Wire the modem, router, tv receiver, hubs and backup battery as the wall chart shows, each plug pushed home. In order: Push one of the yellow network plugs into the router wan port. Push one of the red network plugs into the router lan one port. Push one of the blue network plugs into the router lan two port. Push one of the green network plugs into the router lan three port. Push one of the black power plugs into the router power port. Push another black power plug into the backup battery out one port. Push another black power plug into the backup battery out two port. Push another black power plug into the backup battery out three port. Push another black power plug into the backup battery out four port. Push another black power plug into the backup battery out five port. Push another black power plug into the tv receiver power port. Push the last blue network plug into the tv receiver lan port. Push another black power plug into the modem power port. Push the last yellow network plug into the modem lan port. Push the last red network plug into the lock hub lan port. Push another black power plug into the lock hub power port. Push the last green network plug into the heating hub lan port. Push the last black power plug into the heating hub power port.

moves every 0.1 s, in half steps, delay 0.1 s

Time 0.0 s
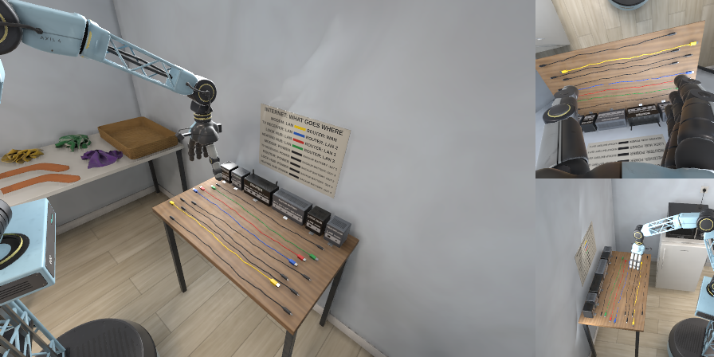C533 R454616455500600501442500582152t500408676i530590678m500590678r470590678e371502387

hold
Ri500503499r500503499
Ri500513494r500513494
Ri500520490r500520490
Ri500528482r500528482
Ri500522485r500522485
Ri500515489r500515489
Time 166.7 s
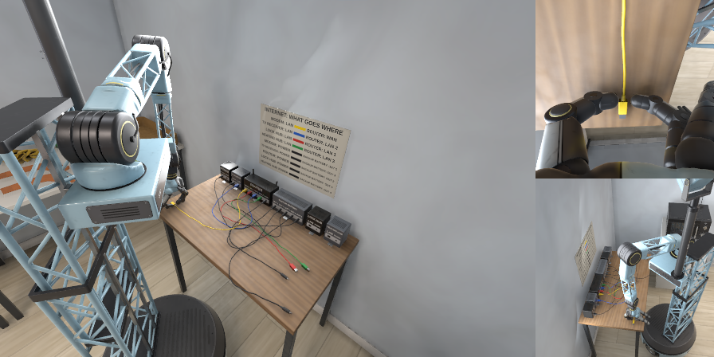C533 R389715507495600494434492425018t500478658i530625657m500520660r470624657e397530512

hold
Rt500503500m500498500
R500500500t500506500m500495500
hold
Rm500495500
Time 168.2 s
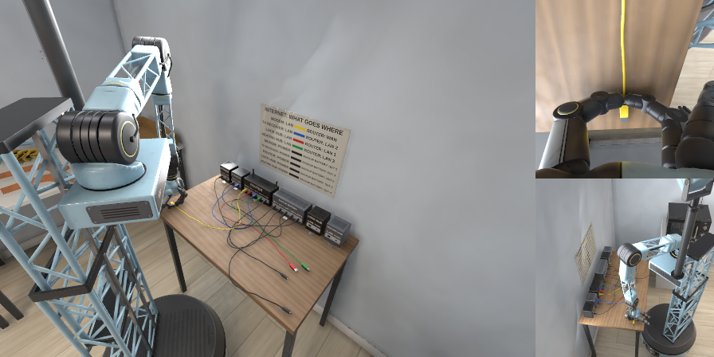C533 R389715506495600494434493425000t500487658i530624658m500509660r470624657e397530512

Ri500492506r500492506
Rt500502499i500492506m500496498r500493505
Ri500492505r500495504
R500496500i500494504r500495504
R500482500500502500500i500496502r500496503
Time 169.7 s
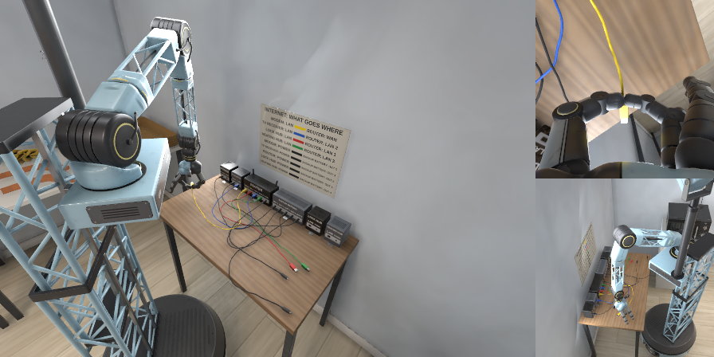C533 R411697527492600495401491492000t500487658i530601673m500508660r470602673e422515506

R574522566498566502500
R576530568498566502500r500497501
R574534566498562502500r500497501
R565530561500548502500
R552522552500530500500
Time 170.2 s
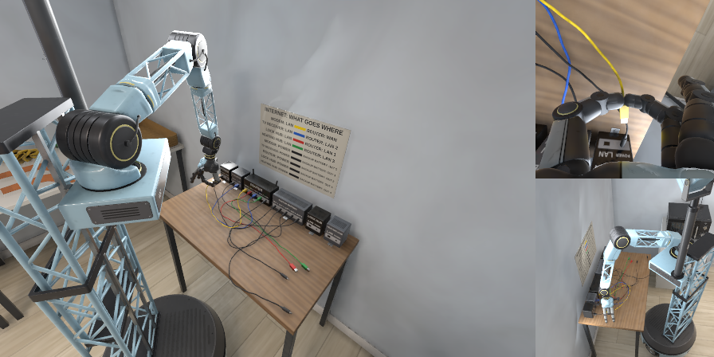C533 R433705546487599499417490555000t500487658i530595676m500508660r470596676e436528508

R542512543502514500500
R529506534502504500500
R518504519t500503498m500494496
Rt500502499i500503499m500496498r500504498
Ri500506497r500507497
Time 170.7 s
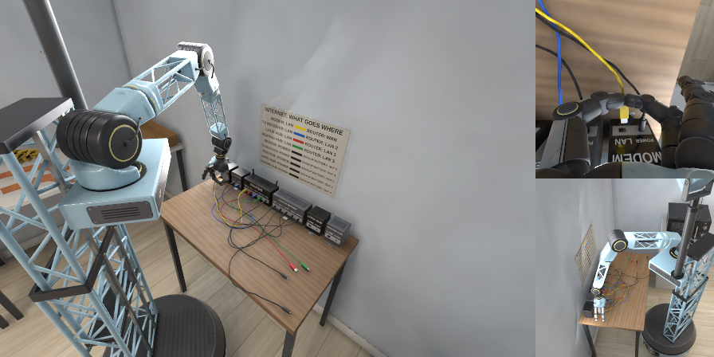C533 R441707555486599500423489563000t500487658i530595676m500508660r470595676e438533509

Ri500508496r500509496
Ri500507496r500508496
R500498500i500506497
hold
Ri500503498r500502498
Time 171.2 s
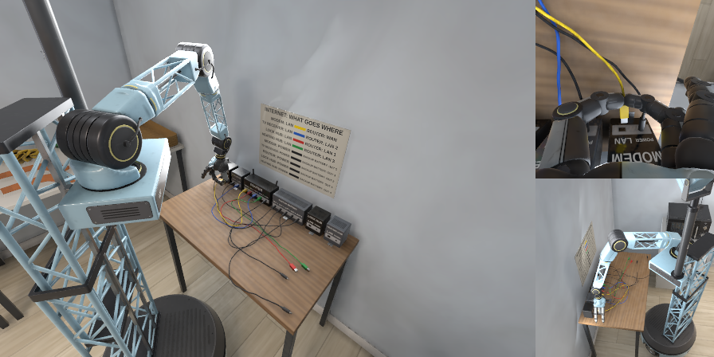C533 R441707555487599500423489563000t500487658i530605671m500508660r470605671e438533509

hold
hold
R513500511502504496500
R522502520501508494500e477506508
R520504520501506494500
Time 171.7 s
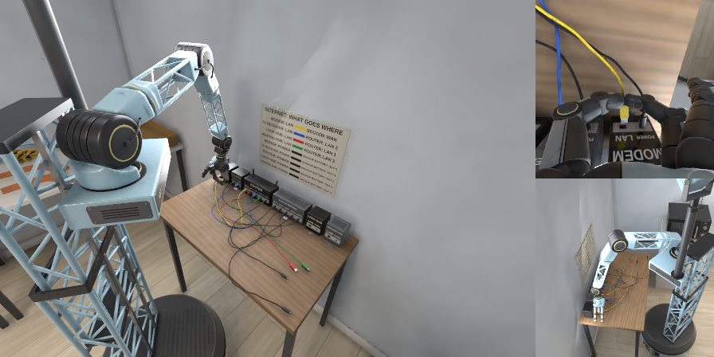C533 R443707557488599501424490564000t500487658i530607670m500508660r470606670e437533509

R509506513
R505502508
R500496506
R499494506504498502500
R500496506508496501500t500503498i500498501m500495497r500499501
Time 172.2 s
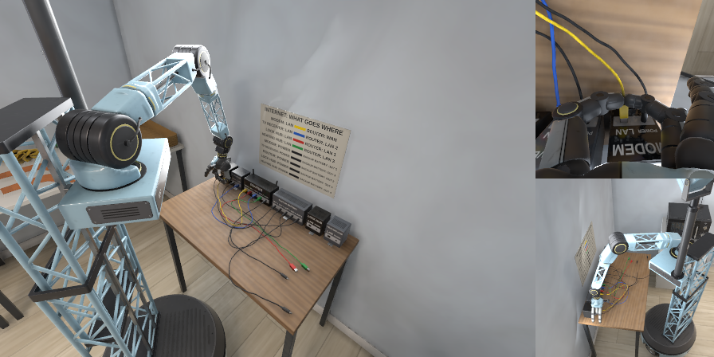C533 R444708559490599502425491566000t500487658i530607670m500508661r470606670e434535510

R504498504504494496500t500504498i500495503m500494497r500496503
R504496506499492488500i500493504m500493496r500495503
R503496510503490488500t500505497i500493504r500492504
R507498509512490495500i500493504m500492495r500492504
R510500505519492506500i500494503
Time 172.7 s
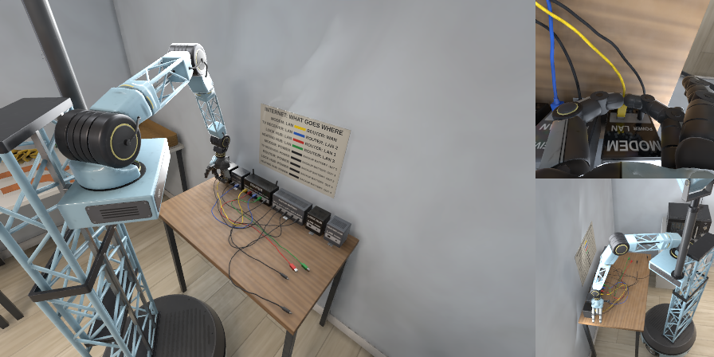C533 R445708561495600506420492559000t500486659i530599674m500508660r470599674e433533510

R511500507521494512500r500496502e604496467
R511498511517496511500e590502470
R511496513511498507500
R511496515
R511496517
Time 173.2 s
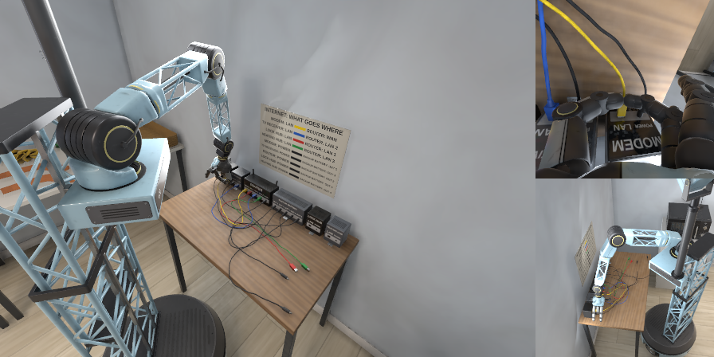C533 R446708561488598517419480556000t500486658i530596676m500508660r470595676e449533505

R509498513
hold
hold
R500498502t500505497i500501499m500493496r500501500
R495494492t500500498i500512494m500500498r500512494
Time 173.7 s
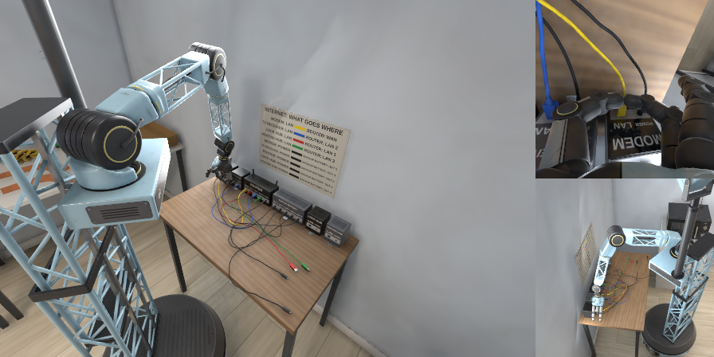C533 R446708562488598518419480556000t500486659i530595676m500508660r470596676e451533504

R494480478t500494500i500520488m500508500r500520488
R499466464500500502500t500492499i500526483m500512500r500521487
R521462438500510500500i500518487r500518487
R543472414498522500500i500511492r500512491
R558484401498530500500t500498500i500505496r500507494
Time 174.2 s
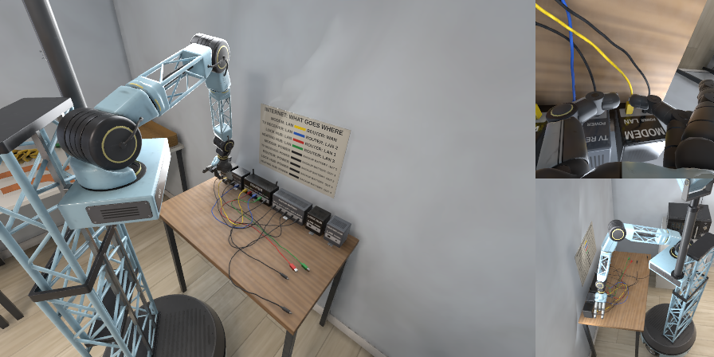C533 R449701552489598518422480560015t500480658i530621660m500518660r470619661e455526500

R566492396496532500500
R568498396496536500500
R568500398496538498500i500501499
R570500398496540498500
R570500398496542500500
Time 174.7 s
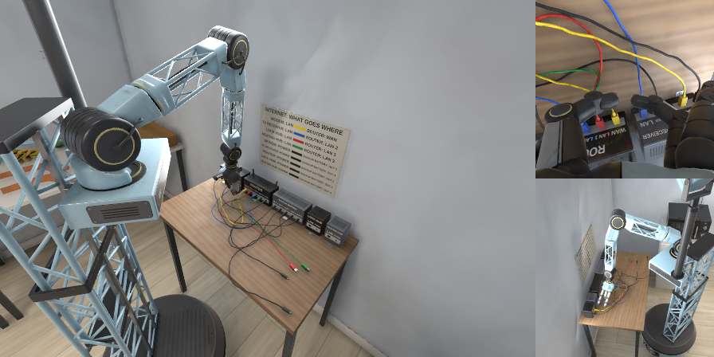C533 R466700525495598519445482582018t500478658i530623658m500520660r470624657e473519487

R570500398494544500500e573498434
R570502398494544500500e569496432
R568502400496544500500e564496430
R568500400496546500500e560496429
R570500400496548502500e558496425
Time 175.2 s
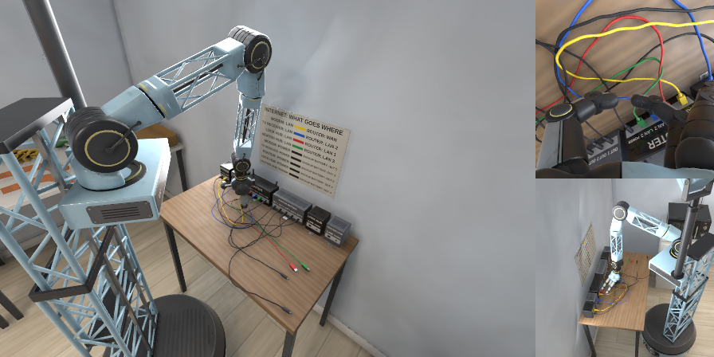C533 R487700495503599515487485598018t500478658i530623658m500520660r470624657e496518465

R570500398494548502500e556498421
R570500398494546502500e552498419
R570500400496546502500e546498420
R570502400496546502500e540498422
R570502400496546502500
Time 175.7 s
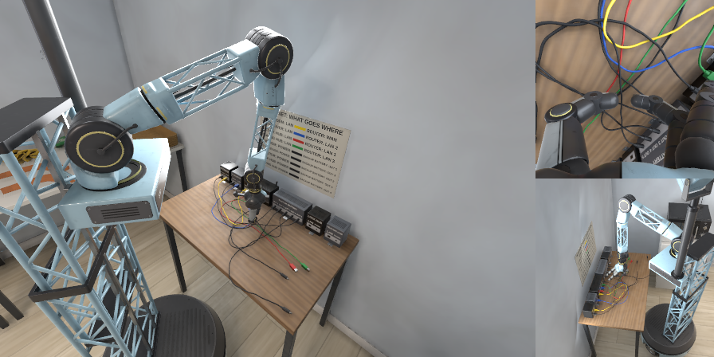C533 R504700471505599510526489596018t500478658i530623658m500520660r470624657e507517447

R570500400496544502500
R570500400498544502500
R570500400498542502500
R572500398498540502500
R572500400498538502500
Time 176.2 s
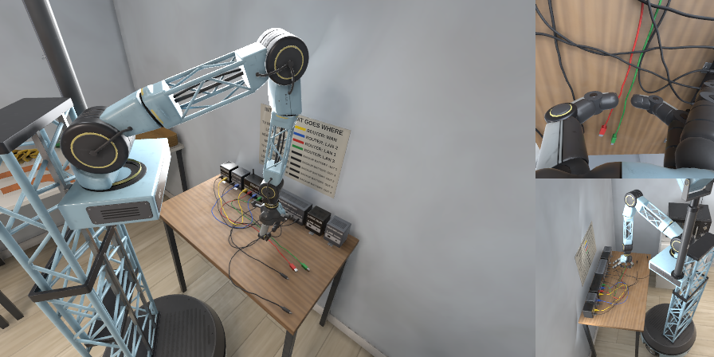C533 R523700444506600506562492578018t500478658i530623658m500520660r470624657e515517426

R568500400498536504500
R566500406498532502500
R561500415498528502500
R547500432498520502500
R532500453498514500500
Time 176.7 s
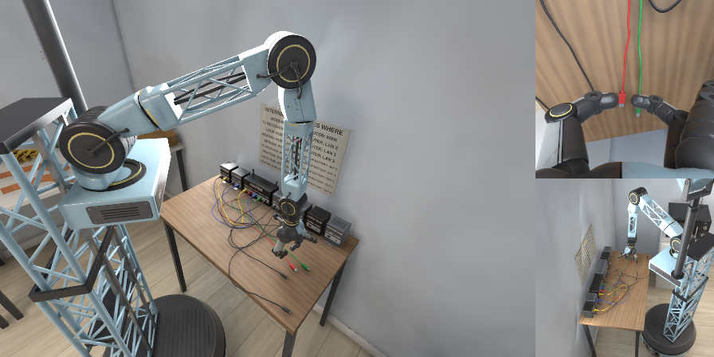C533 R540701420504600503583494556018t500478658i530623658m500520660r470624657e519517414

R516500477
hold
R500500500500500500500
hold
hold
R495518508502498496500
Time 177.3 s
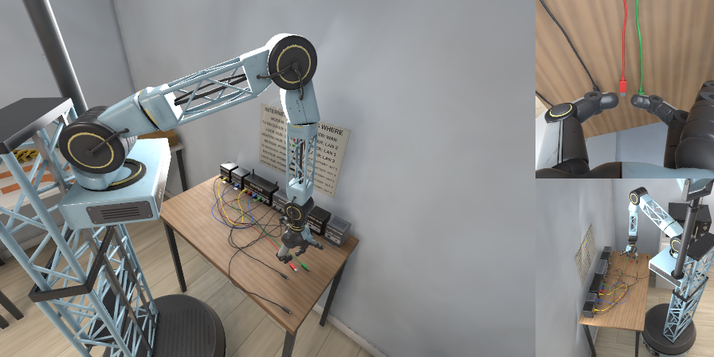C533 R543701415504600503585495552018t500478658i530623658m500520660r470624657e519518412

R489540515505496492500
R487556513507496489500e531558391
R491558511507496489500e529568385
R495548508505498494500e521562414
R499532506e512540455
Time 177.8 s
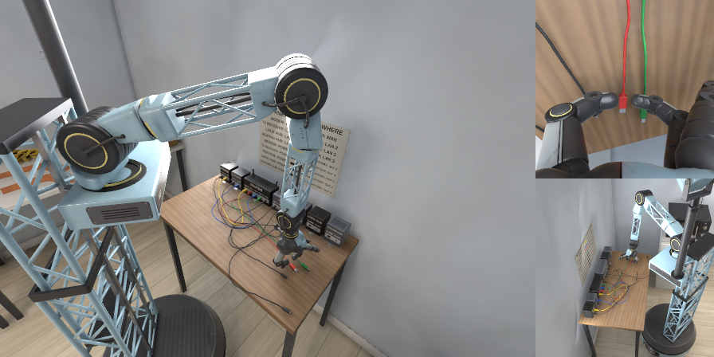C533 R541713418511599507583487554018t500478658i530623658m500520660r470624657e526531392

R498516502e505518484
R498506500e501508490
Re501504490
Rt500502500m500498500e500498496
Rt500505500m500495500
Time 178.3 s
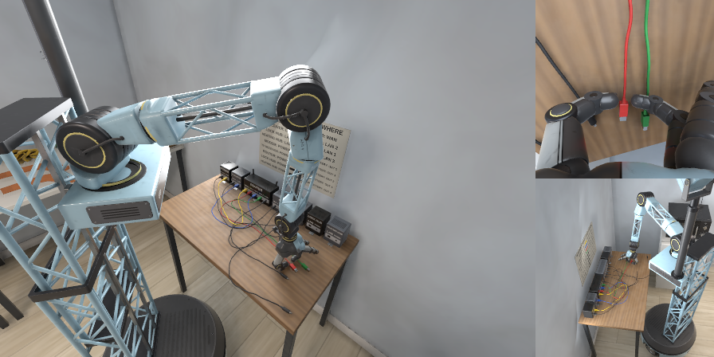C533 R541715419512599508583486554018t500478658i530623658m500520660r470624657e526533390

hold
Rm500495500
Rt500503500m500495500
Rt500503500m500495500
Rt500504500m500495500
